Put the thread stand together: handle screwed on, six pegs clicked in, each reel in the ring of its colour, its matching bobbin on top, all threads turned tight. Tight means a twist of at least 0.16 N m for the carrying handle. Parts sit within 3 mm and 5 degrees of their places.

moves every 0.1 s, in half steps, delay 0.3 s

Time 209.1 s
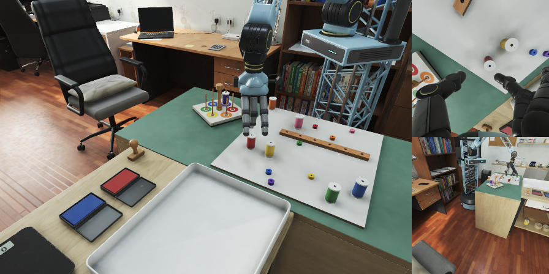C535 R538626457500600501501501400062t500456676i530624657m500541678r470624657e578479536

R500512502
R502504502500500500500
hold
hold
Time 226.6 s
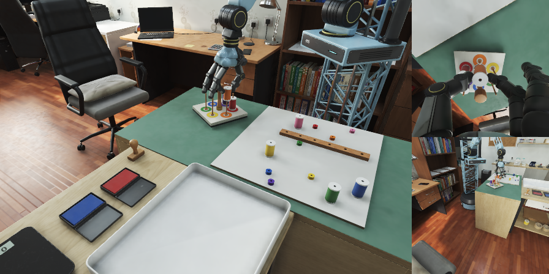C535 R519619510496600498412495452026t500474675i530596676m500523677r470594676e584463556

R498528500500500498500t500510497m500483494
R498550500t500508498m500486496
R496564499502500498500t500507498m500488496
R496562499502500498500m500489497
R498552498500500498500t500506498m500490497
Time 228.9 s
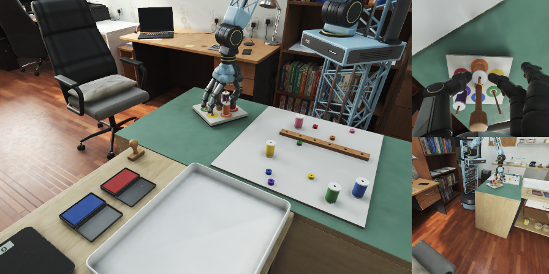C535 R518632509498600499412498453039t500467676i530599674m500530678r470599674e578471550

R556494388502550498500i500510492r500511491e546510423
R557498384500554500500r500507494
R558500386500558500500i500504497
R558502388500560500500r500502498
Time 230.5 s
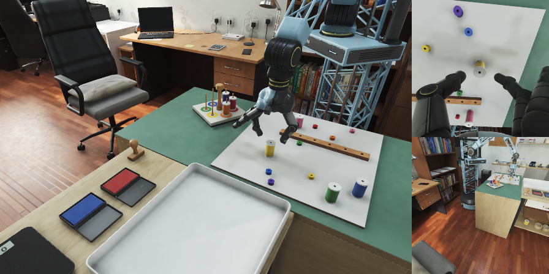C535 R554632440500600500414500551063t500456676i530625657m500541678r470624657e609484505

hold
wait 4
R502510502t500503500m500497500
R504524503t500507500m500493500
R504536503t500510500m500490500
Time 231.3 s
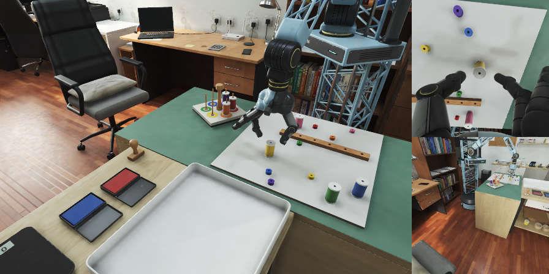C535 R554632440500600500414500551063t500456676i530625657m500541678r470624657e609484505

R502538502t500512500m500488500
R502528500t500512500m500488500
R500518500t500512500m500488500
R500508500t500502499m500497499
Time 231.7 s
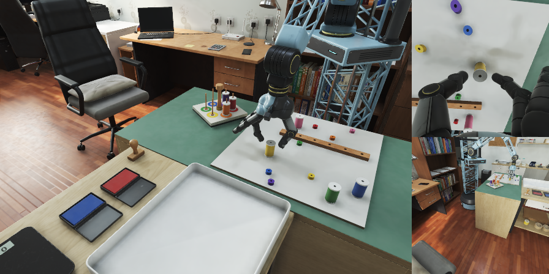C535 R555638440500600500414500551049t500462676i530625657m500534678r470624657e608487503

R500502502t500507498i500497502m500489497r500496504
Rt500513496i500494505m500480493r500493506
Rt500517494i500493506m500475490
Ri500492506m500477491r500492506
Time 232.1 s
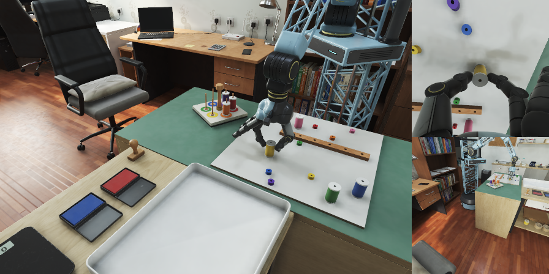C535 R555641440500600500414500551031t500471676i530625657m500525678r470624657e607489502

Rt500517494i500492506m500476490r500492506
Ri500492506r500492506
Ri500492505r500492505
Ri500492505r500492505
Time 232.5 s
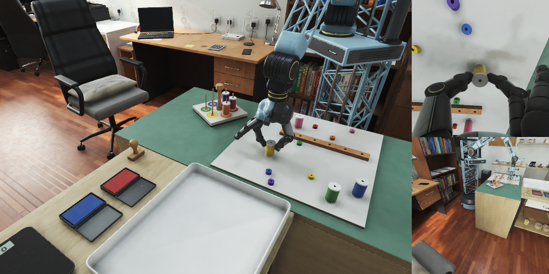C535 R555641440500600500414500551027t500473675i530616664m500523677r470616664e607489502

Ri500492505r500492505
R500496500i500492505r500492505
R497484504i500492504r500493504
R492468511
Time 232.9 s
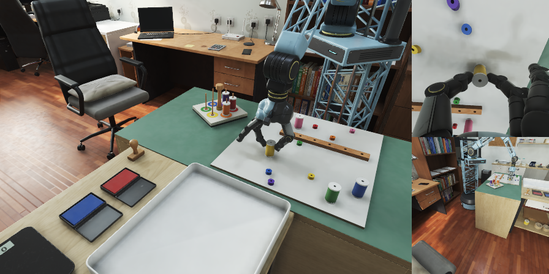C535 R555641440500600500414500551027t500473675i530607670m500523677r470606670e607489502

R473452540
R451446571i500497501r500498501
R435446594
R431452604
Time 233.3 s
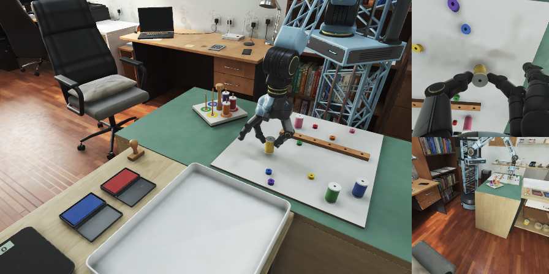C535 R554637442500600500414500551027t500473675i530598675m500523677r470599675e607487503

R428458607
R426460607502502500500
R426462607
R428462607
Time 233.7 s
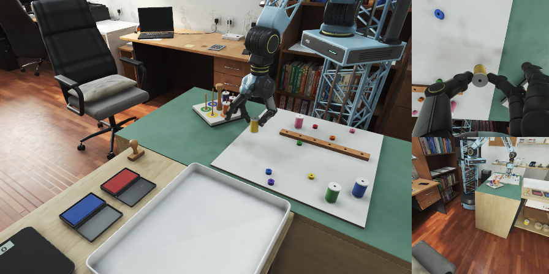C535 R540626462500600499414500551027t500473675i530595676m500523677r470598676e602477516

R426462609
R426462607
R429466603
R432470600
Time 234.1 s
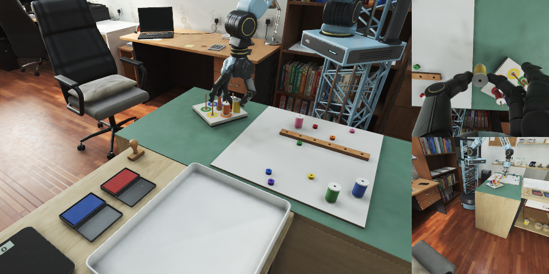C535 R524618485499600500414500551027t500473675i530595676m500523677r470598676e596470529

R442480585500502498500
R456492567
R473506540
R487514518
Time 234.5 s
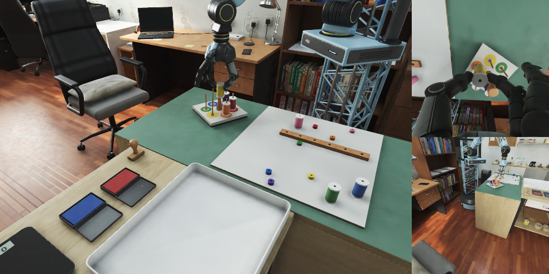C535 R509611506500600500414500552027t500473675i530595676m500523677r470598676e589466541

R497512504
hold
hold
hold
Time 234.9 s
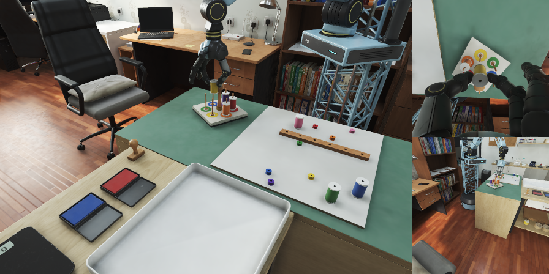C535 R504613513501600500415501552027t500473675i530595676m500523677r470598676e585467546

hold
R500500500
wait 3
R500500498
R499502496502500502500
R497504493
R497506491
R495506491502500502500
